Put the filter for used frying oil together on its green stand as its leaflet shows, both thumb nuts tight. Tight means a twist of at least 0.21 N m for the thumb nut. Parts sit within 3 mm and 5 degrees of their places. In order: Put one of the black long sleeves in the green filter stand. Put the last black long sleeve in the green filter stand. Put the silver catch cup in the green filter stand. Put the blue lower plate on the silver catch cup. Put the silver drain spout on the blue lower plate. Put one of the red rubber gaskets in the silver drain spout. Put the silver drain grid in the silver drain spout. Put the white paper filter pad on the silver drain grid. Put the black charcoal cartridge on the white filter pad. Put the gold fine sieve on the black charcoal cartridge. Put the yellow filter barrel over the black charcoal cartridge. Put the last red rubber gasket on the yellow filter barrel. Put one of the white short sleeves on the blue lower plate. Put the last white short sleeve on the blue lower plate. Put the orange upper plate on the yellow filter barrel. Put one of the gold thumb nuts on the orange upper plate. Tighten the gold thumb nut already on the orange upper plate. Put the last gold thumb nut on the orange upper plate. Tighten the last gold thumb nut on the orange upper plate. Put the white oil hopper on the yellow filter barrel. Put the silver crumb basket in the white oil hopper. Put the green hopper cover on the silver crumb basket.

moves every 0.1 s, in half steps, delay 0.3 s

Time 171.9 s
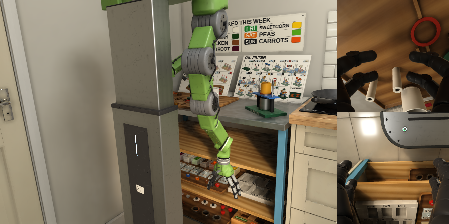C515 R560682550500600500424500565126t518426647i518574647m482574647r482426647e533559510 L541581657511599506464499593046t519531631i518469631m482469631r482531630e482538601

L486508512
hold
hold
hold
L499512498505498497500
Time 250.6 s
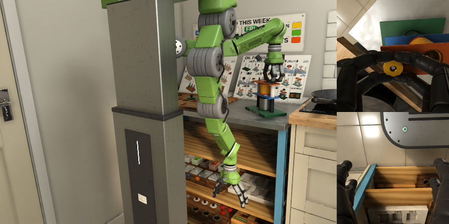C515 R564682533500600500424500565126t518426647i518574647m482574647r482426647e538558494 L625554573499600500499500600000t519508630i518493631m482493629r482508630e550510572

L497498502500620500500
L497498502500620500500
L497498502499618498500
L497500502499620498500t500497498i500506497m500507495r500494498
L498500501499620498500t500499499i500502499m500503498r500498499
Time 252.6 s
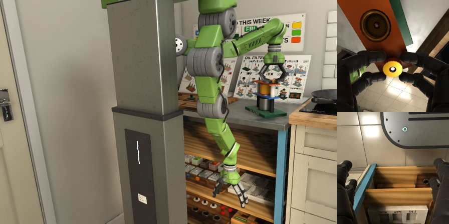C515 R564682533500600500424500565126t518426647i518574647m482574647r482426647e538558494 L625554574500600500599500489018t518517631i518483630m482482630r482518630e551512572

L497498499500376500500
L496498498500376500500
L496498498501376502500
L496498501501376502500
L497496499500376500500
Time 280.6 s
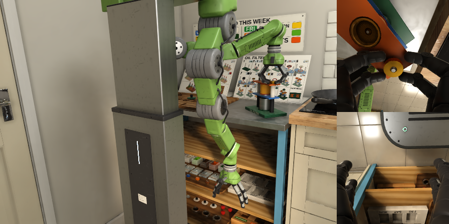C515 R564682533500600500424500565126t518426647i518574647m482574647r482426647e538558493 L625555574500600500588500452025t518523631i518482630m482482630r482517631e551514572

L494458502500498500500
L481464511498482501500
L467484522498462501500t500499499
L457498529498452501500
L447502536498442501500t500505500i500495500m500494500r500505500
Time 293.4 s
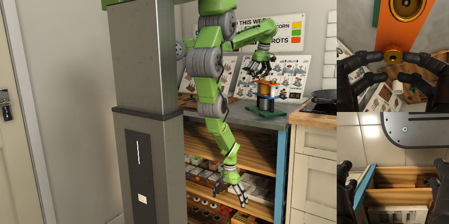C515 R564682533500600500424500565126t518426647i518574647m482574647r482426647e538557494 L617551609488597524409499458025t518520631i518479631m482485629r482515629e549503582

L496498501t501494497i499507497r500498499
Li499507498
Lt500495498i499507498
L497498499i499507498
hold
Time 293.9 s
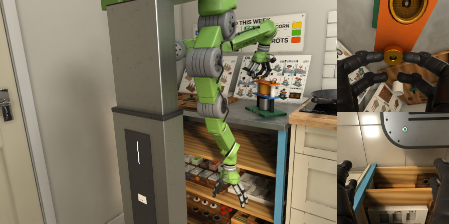C515 R564682533500600500424500565126t518426647i518574647m482574647r482426647e538557494 L617552608489597524409500458024t519520631i518480630m482486629r482514629e548504582

hold
Lt500497499i500504499
Lt500499500i500501500
Lt500501500i500499500m500499500r500501500
Lt500502500i500498500m500498500r500502500
Lt500502499i500498499m500497500r500503500
Lt500503499i500497499m500496500r500504500
Lt500507500i500493500m500490501r500511501
L496498501t500505500i500494500m500490501r500511501
Li500497500m500492501r500509501
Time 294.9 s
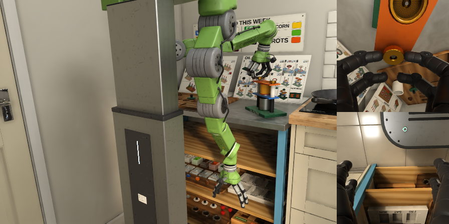C515 R564682533500600500424500565126t518426647i518574647m482574647r482426647e538557494 L617552608488597524409499458029t519523631i518478631m482484628r482515628e549504582

Li500499500m500495501r500505501
L496500498496486498500
L494502492492454496500r500501501
L493502490490426492500
L495500489491416489500e505470518
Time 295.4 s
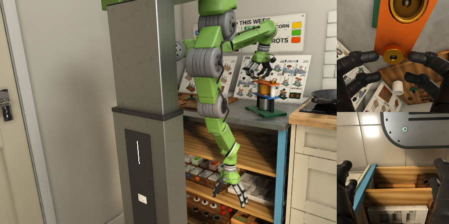C515 R564682533500600500424500565126t518426647i518574647m482574647r482426647e538557494 L617552609489597524409499458040t519528631i518472630m482473630r482527630e548504582

L498500489491416487500t500493500i500505500m500505500r500495500e500494517
L499502488493416486500t500489500i500510500m500510500r500490500e494508516
L502500492493416486500t500498499i500502499m500502499r500498499e489508512
L503502493496416486500t500503500i500501500m500500501r500499500
L505500497500416486500t499500500i500504500m500504500r500496500e484522506
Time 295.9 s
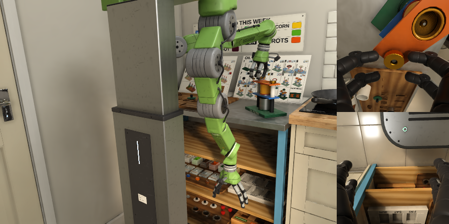C515 R564682533500600500424500565126t518426647i518574647m482574647r482426647e538557494 L616553606486598510442500419040t519528631i518472630m482472630r482528631e549497585

L503500498502416484500i500504501m500504501r500496501
L502500499501432487500t500495500i500505500m500505500r500495500
L500498500501464494500t500496500i500505500m500505500r500495500
Lt500497500i500505500m500505500r500495500
Lt500497500i500505500m500505500r500495500
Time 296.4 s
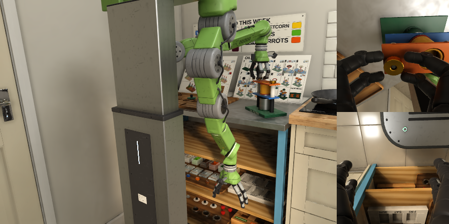C515 R564682533500600500424500565126t518426647i518574647m482574647r482426647e538558494 L618553604497600499521500402026t518522631i518480630m482480630r482520631e545502587

Lt500497500i500505500m500505500r500495500
Lt500496500i500505500m500505500r500495500
Lt500496500i500505500m500505500r500500499
Lt500496500i500505500m500505500r500501500
Lt500496500i500501500m500506500
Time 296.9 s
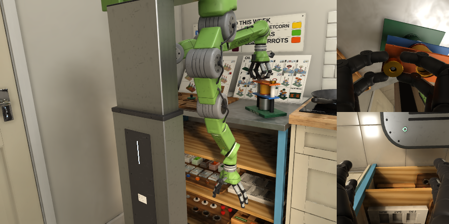C515 R564682533500600500424500565126t518426647i518574647m482574647r482426647e538558494 L619554604500600500537500407014t518517631i518487631m482486631r482514631e545502587

Lt500496500i500499500m500506500
Lt500495500
Lt500495500
Lt500495499
Lt500499498i500502499m500504497r500498499
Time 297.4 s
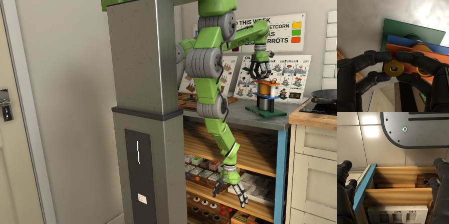C515 R564682533500600500424500565126t518426647i518574647m482574647r482426647e538558494 L619553604500600500536500407004t518511631i518491631m482491632r482514631e544502587

Lt500497497i500506497m500508495r500494497
Lt500495495i500510494m500512492r500490494
Lt500493495i500510494m500513492r500490494
hold
Lr500492496
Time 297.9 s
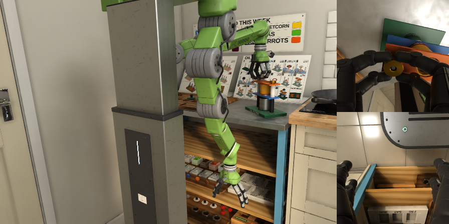C515 R564682533500600500424500565126t518426647i518574647m482574647r482426647e538558494 L619553604500600500536500407001t518509631i518492630m482492632r482512630e545502587

Lt500494497
hold
L497496499499520498500
L497496499501564497500
L497496499502600499500
L497496499500616500500t500495497i500507496m500510494r500493496
L497496499500618500500i500508496m500511494r500492496
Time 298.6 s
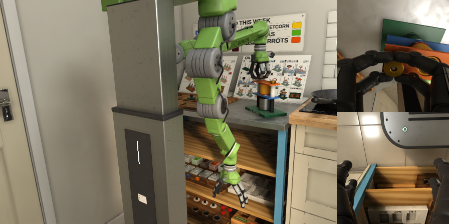C515 R564682533500600500424500565126t518426647i518574647m482574647r482426647e538558494 L619554604500600499526499404000t519507630i518493629m482494631r482510629e544502587

L497496499500616500500
L497496499500616500500
L497496499500618500500i500508495
L496496501499618498500
L496498501499616498500
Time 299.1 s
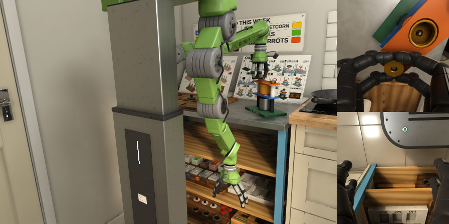C515 R564682533500600500424500565126t518426647i518574647m482574647r482426647e538558494 L619554604500600500431500427000t519508630i518493630m482495631r482511629e545506587

L496498501500616500500
L494496502502618499500
L494496502500618500500
L495498503500618500500
L495498503500616500500
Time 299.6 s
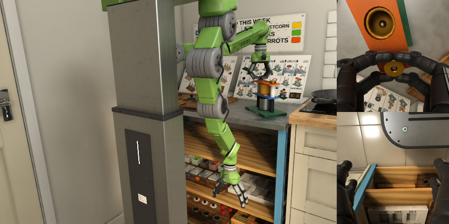C515 R564682533500600500424500565126t518426647i518574647m482574647r482426647e538558493 L619554604500600500401500513000t519508630i518493630m482495631r482511629e546510587

L495496503500616500500
L497498502500618500500t500494496i500509495m500511493r500491495
L496498505499618498500
L498496504499616498500
L498496504502616499500
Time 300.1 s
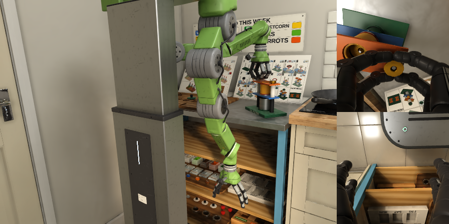C515 R564682533500600500424500565126t518426647i518574647m482574647r482426647e538558494 L619554604500600500473500596000t519507630i518493630m482495631r482510629e547513587

L498496504502616499500
L498496504500616500500
L498496504500618500500
L498496504500618500500
L499496503499616498500t499496497m500509494r500493496
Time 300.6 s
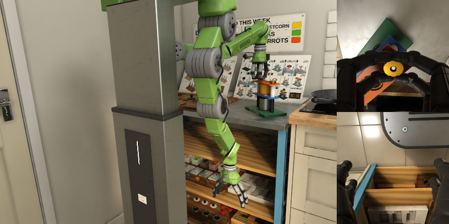C515 R564682533500600500424500565126t518426647i518574647m482574647r482426647e538558494 L619554604500600500570500572000t519506629i518492630m482496631r482509629e547516587

L499496503499616498500t500502499i500502498m500501497r500498499
L499496503502596499500t500509501i500494500m500492499r500505501
L498496501502552499500t500511501i500491501m500488500r500508502
L498496501500516500500t500510501i500491501m500488500r500508501
L497498502t499505501i500493501m500490501r500506501
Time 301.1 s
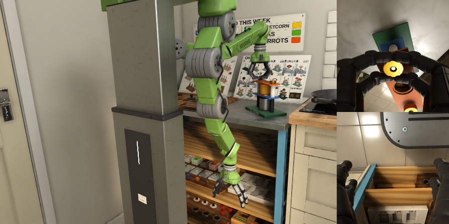C515 R564682533500600500424500565126t518426647i518574647m482574647r482426647e538558494 L619554604500600499597500476000t519507629i518492629m482494630r482509629e548517588

Lt499501500i500497500r500502500
Li500499500m500499500
Lt500499500i500501500m500502500
hold
L496498498
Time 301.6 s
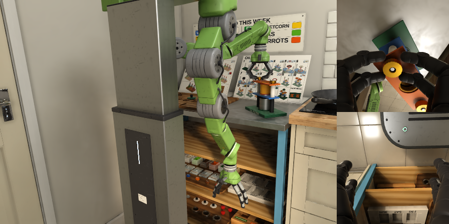C515 R564682533500600500424500565126t518426647i518574647m482574647r482426647e538558494 L619554604500600500593500463020t518518631i518482631m482480631r482518630e548516588

L496498498
hold
hold
L497498499500450500500
L497498499500402500500
L496498501500378500500
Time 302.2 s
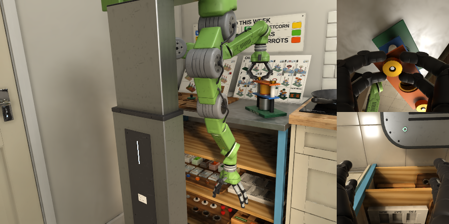C515 R564682533500600500424500565126t518426647i518574647m482574647r482426647e538558494 L619554604500600500593500463018t518517631i518483631m482483631r482518630e548517587

L494498499500376500500
L494498499500376500500
L497498499500376500500
L497498499500376500500
L497498499500376500500e498490501
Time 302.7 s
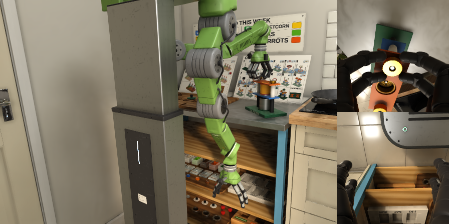C515 R564682533500600500424500565126t518426647i518574647m482574647r482426647e538558494 L619554604500600500587500549018t518517631i518483631m482483631r482518630e547515587

L497498499500376500500
L496498501500376500500
L496498501500376500500
L497498499500376500500e498486501
L497498499500376500500
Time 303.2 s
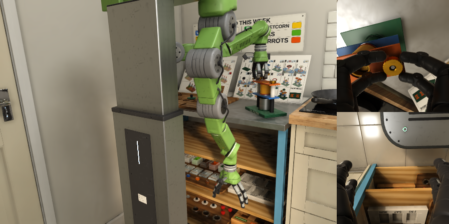C515 R564682533500600500424500565126t518426647i518574647m482574647r482426647e538558494 L619554604500600500494500600018t518517631i518483631m482483631r482518630e547512587

L497498499499376498500
L496498501499376498500
L496498501500376500500
L496498498498376501500e497480499
L496498498500376500500
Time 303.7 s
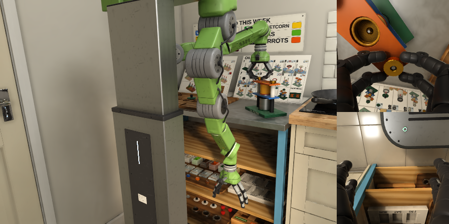C515 R564682533500600500424500565126t518426647i518574647m482574647r482426647e538558493 L619554604500600500413500549018t518517631i518483631m482483631r482518630e545508587

L497498499500376500500e498488501
L497498499500376500500e500494500
L497498499500376500500e500498500
L496498501500376500500t500498500i500503500m500503500r500497500e500502500
L496498501500376500500t500496500i500505500m500505500r500495500e500502500
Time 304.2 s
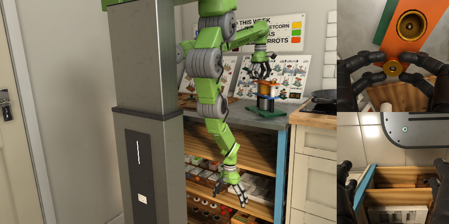C515 R564682533500600500424500565126t518426647i518574647m482574647r482426647e538558494 L619554604500600500424500435018t518517631i518483631m482483631r482518630e544503587

L497498499500376500500t500496500i500505500m500505500e500500500
L497498499500376500500t500496500i500505500m500505500r500495500e500496500
L497498499500384500500t500497500i500505500m500505500r500495500e500496500
L497498499500426500500t500497500i500505500m500499500r500495500
L497498499500470500500t500496500i500505500r500495500
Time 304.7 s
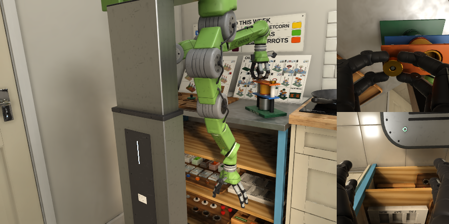C515 R564682533500600500424500565126t518426647i518574647m482574647r482426647e538558494 L619554604500600499525499403010t518513631i518487631m482487631r482513630e544503587

Lt500501500i500506500r500495500
Lt500500499i500503499m500501499r500497499
Lt500498498i500505497m500506498r500496497
Lt500494496i500508493m500509495r500492494
L497500502t500495497i500508494m500508496r500492495
L497500502
